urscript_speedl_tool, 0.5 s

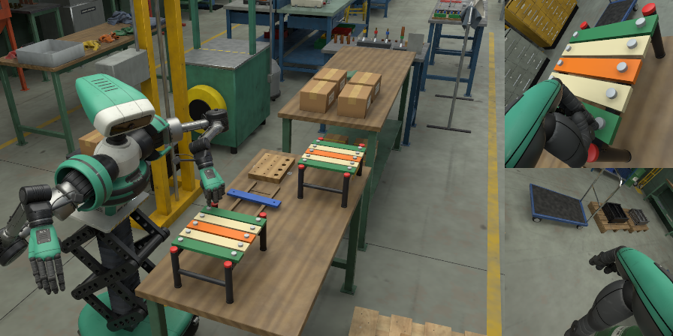R -535 873 1018, 1 100 0, 36 0 -93, 96, tips 15 -12 123, 21 106 124, 4 106 125, -13 107 122, -28 104 102. L -174 996 1539, 1 100 -2, -46 2 89, 0, tips 21 -43 81, 18 -43 123, 6 -43 75, -10 -40 66, -22 -39 60. Base. Camera 1179, -1 48 88, 100 2 0

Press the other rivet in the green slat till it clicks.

speedl(in_tool([0.000, 0.000, 0.000, 0.00, 0.00, 0.00]), a=5) # right
rq_move(0) # right
set_thumb([0.000, 0.000, 0.000]) # right
set_index([0.000, 0.000, 0.000]) # right
set_middle([0.000, 0.000, 0.000]) # right
set_ring([0.000, 0.000, 0.000]) # right
set_little([0.000, 0.000, 0.000]) # right
speedl(in_tool([0.024, -0.021, -0.047, 0.00, -0.01, -0.05]), a=5) # left
rq_move(255) # left
set_thumb([0.000, 0.000, 0.000]) # left
set_index([-0.001, -0.005, 0.002]) # left
set_middle([0.000, 0.000, 0.000]) # left
set_ring([0.000, 0.000, 0.000]) # left
set_little([0.000, 0.000, 0.000]) # left
set_base([0.000, 0.000, 0.000])
